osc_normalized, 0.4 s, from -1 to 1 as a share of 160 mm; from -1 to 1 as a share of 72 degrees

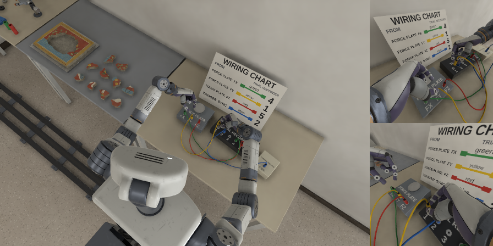R 612 57 885, -31 57 -76, 89 45 -2, 0, tips 14 37 124, 16 58 125, 6 45 63, -10 43 57, -21 42 51. L 574 232 925, -20 -56 -81, -95 31 1, 12, tips 15 -27 124, 15 -65 125, 6 -43 74, -10 -40 65, -22 -39 60. Base. Camera 12 -135 2087, 36 26 -90, 61 -79 2

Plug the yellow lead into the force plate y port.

[0.001, 0.002, -0.046, 0.000, 0.000, 0.000, 1.00, 0.000, 0.000, 0.000, 0.000, 0.000, 0.000, 0.000, 0.000, 0.000, 0.000, 0.000, 0.000, 0.000, 0.000, 0.000, -0.024, -0.047, 0.091, 0.005, -0.010, 0.002, 0.78, -0.001, -0.006, 0.000, 0.000, 0.000, 0.000, 0.000, 0.000, 0.000, 0.000, 0.000, 0.000, 0.000, 0.000, 0.000, 0.000, 0.000, 0.000]
